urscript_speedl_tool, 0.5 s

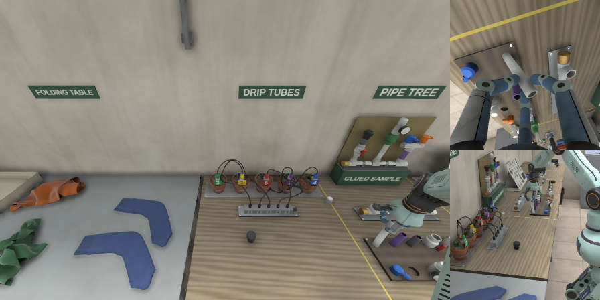R 652 620 365, 14 98 13, 69 -19 69, 24, tips 0 -19 147, 16 9 147, -19 11 147. Base. Camera 1550, 0 58 82, 100 0 0

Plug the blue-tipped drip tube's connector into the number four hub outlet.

speedl(in_tool([0.000, 0.000, 0.000, 0.00, 0.00, 0.00]), a=5)
rq_move(247)
set_thumb([0.000, 0.006, -0.003])
set_index([-0.009, -0.004, -0.004])
set_middle([0.008, -0.006, -0.005])
set_base([0.000, 0.000, 0.000])
